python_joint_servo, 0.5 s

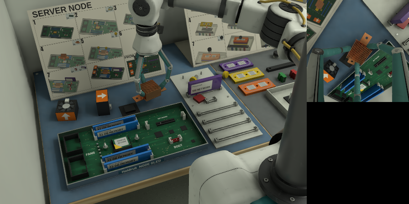R joints 97 19 -84 72 -92 95 40, 618 0 909, 1 0 -100, -97 -23 -1, 53, tips 0 -28 198, 33 16 199, -31 15 199. Torso joints 273. Camera -167 242 1575, 71 -23 -66, -33 -94 -2
arm.servo_j([1.687, 0.338, -1.474, 1.259, -1.599, 1.666, 0.690])
arm.gripper.move(0.053)
arm.move_thumb(0.000, -0.028, 0.198)
arm.move_index(0.033, 0.016, 0.199)
arm.move_middle(-0.031, 0.015, 0.199)
torso.move(0.273)

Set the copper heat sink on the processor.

arm.servo_j([1.707, 0.214, -1.456, 1.457, -1.565, 1.698, 1.162])
arm.gripper.move(0.038)
arm.move_thumb(0.000, -0.022, 0.196)
arm.move_index(0.014, 0.010, 0.195)
arm.move_middle(-0.012, 0.010, 0.195)
